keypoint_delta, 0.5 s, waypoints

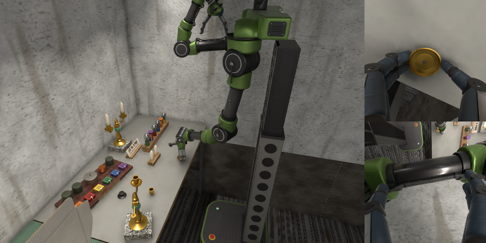R 184 239 1485, 0 100 0, -96 0 27, 126, tips 0 -75 146, 12 74 147, -12 74 147. L -16 1037 1348, 0 100 0, -21 0 98, 53, tips 0 35 146, 12 -34 147, -12 -34 146. Base. Camera 1854, 0 49 87, 100 1 0

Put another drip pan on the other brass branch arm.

R500500501 L500480485502500485498500515t500494499i500504499m500505499 B500500500
